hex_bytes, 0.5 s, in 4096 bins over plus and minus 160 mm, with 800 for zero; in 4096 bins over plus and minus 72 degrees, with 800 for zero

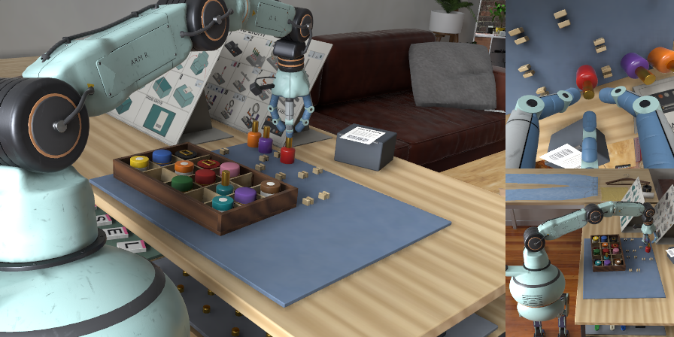R 116 423 1386, 8 99 14, 9 -14 99, 28, tips 0 -22 147, 19 11 147, -19 11 147. Base. Camera 518, 2 36 93, 100 -6 0

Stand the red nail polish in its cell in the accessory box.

8117E19087FC7F27FEEB280086D8007A17CB8018527D87FD800800800
